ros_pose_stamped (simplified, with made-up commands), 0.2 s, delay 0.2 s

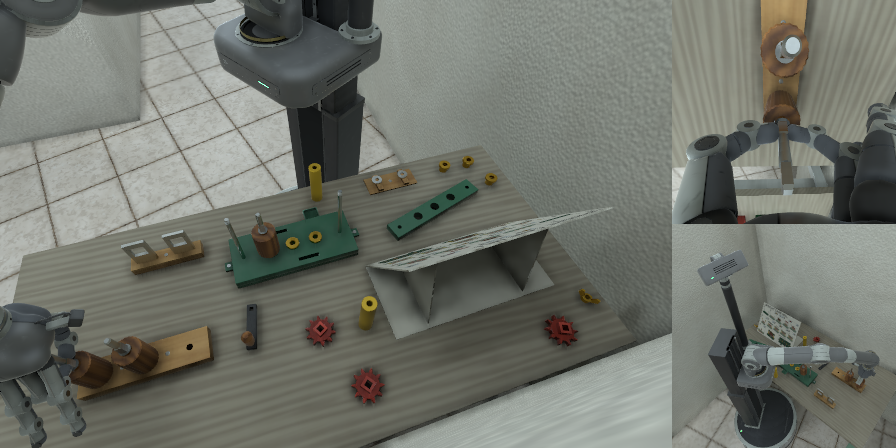R 760 175 127, 3 5 -100, 51 86 6, 6, tips 0 -17 157, 30 113 167, 0 12 159, -30 110 169. Base. Camera 540 627 781, -42 -38 -83, -67 74 0
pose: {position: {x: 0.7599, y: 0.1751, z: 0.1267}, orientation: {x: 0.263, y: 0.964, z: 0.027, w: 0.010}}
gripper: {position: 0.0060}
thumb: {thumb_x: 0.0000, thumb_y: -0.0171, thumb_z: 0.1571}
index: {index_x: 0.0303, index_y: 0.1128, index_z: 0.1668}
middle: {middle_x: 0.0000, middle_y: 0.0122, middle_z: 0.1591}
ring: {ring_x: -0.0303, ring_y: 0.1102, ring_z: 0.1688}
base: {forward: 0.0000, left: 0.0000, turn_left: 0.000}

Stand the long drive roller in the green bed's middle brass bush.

pose: {position: {x: 0.7562, y: 0.1721, z: 0.1672}, orientation: {x: 0.263, y: 0.964, z: 0.027, w: 0.010}}
gripper: {position: 0.0000}
thumb: {thumb_x: 0.0000, thumb_y: -0.0084, thumb_z: 0.1516}
index: {index_x: 0.0303, index_y: 0.1069, index_z: 0.1703}
middle: {middle_x: 0.0000, middle_y: -0.0021, middle_z: 0.1501}
ring: {ring_x: -0.0303, ring_y: 0.1049, ring_z: 0.1722}
base: {forward: -0.0002, left: 0.0000, turn_left: 0.000}
